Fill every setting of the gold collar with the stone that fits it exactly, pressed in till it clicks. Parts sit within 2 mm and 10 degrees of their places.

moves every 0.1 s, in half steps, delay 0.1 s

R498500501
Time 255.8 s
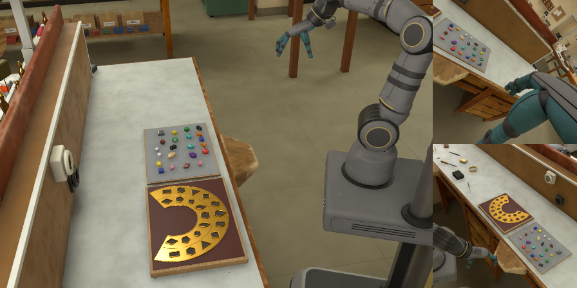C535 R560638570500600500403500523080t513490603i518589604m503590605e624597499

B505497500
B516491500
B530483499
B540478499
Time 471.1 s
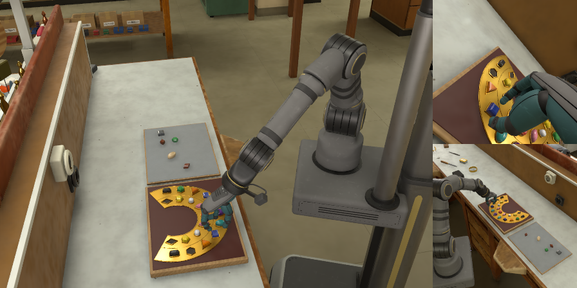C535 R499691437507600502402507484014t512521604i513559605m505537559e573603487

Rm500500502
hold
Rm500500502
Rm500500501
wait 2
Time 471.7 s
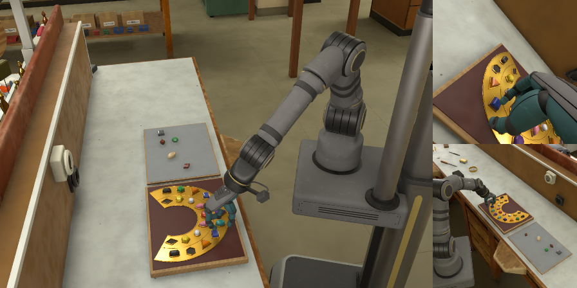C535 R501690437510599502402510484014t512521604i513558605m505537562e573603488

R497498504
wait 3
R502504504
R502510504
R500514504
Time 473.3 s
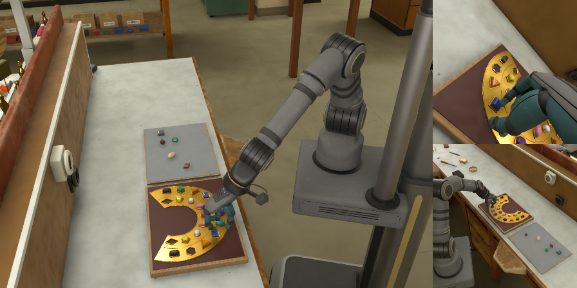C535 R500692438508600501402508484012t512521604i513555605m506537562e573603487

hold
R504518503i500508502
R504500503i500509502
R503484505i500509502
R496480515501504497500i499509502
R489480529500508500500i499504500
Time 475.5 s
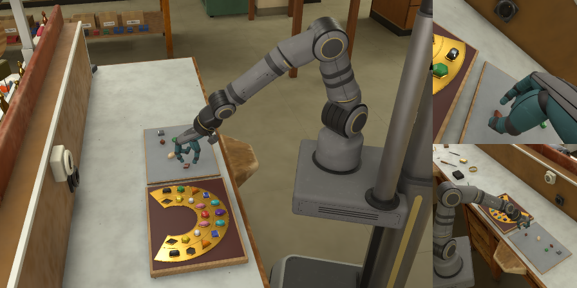C535 R475692507501600499403501524014t512521604i512558605m505537562e566600504

R490514527
hold
hold
hold
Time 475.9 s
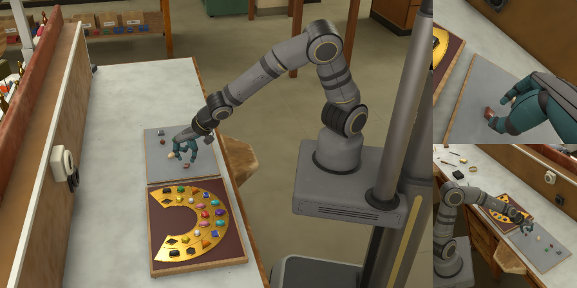C535 R474693510500600500404500527014t512521604i512558605m505537562e564601503

hold
hold
R500500500
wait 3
R501508502
R501518502500502500500
R501524502
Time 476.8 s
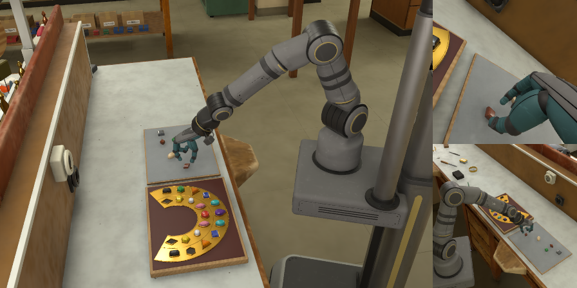C535 R474695510500600500404500527014t512521604i512558605m505537562e563601502

R501526502
R501520502
R501516502
hold
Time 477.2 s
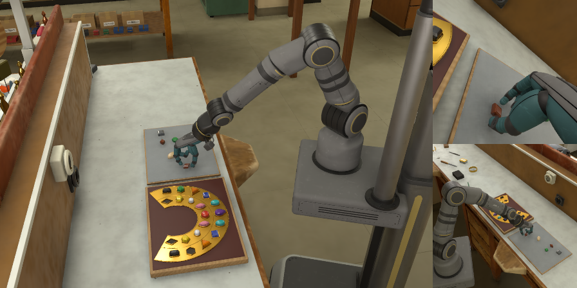C535 R474699510500600500404500528014t512521604i512558605m505537562e561603500

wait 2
Rt500502500i500497500
Rt500505500i500495500
R499502503
Rt500504500i500495500
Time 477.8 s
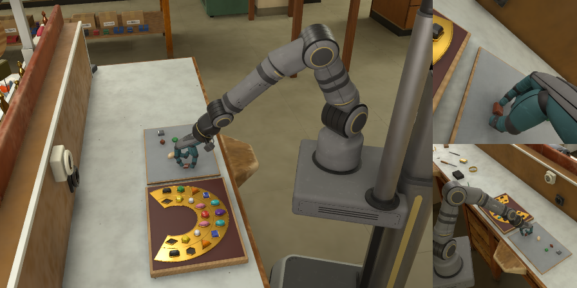C535 R474699510500600500404500528009t513524605i512555605m505537562e561603500

Rt500504500i501495500
Rt500504500i501494500
Rt500505500i501493500
Rt500503500i501493500
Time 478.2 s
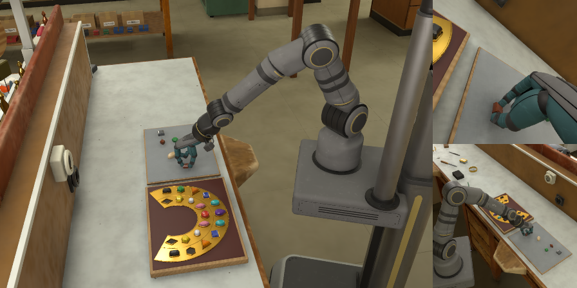C535 R474699510500600500404500528004t513528605i513552606m505537562e561603500

Rt501503499i501494498
Rt500506498i501492497m500500497
Rt501506498
Rt500510498i501491498
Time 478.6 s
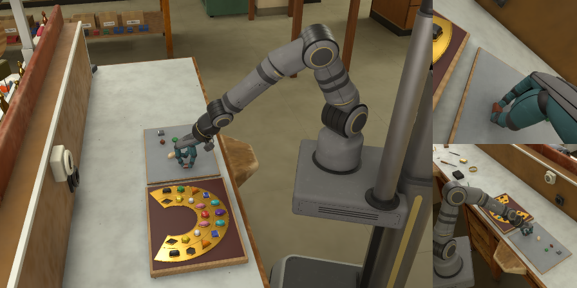C535 R474699510500600500404500528003t513528605i513551606m506537560e561603500

Rm500500497
Rt501509498
hold
Ri502490497m500500497
R501500502
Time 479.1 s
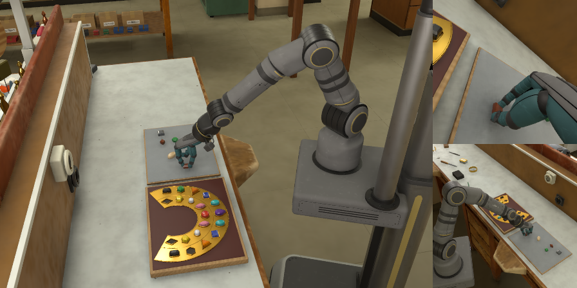C535 R474699510500600500404500528002t513529605i513551606m506537557e561603500

R501484502
R499466498
R497456488500506500500
R494458472500514500500e519498474
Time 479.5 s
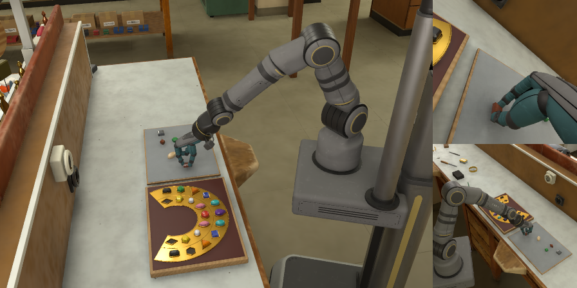C535 R474695510500600500404500528002t513528605i514550606m506537555e564602501

R487464449500522500500e512506450
R480468428500528500500
R474478406500532500500
R472488392500532500500
